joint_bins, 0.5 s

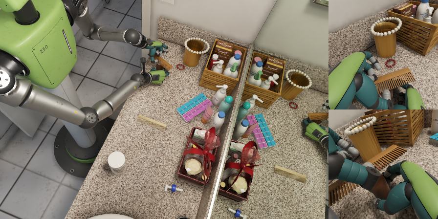R joints 43 -12 -88 62 13 -21 101, 416 369 40, -25 77 -59, 95 31 0, 35, tips 15 20 124, 23 70 125, 6 70 125, -10 43 56, -22 42 51. L joints -15 23 7 135 -6 -86 85, 417 369 127, 46 -16 -88, -35 -94 -1, 31, tips 16 -15 107, 16 -79 108, 6 -44 74, -10 -41 65, -22 -39 59. Camera 697 -452 1166, -12 46 -88, 92 39 8

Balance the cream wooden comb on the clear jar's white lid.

128 128 128 128 128 128 128 53 128 128 128 128 128 128 128 128 128 128 128 128 128 128 128 137 130 132 137 134 111 122 82 128 128 128 128 128 128 128 128 128 128 128 128 128 128 129
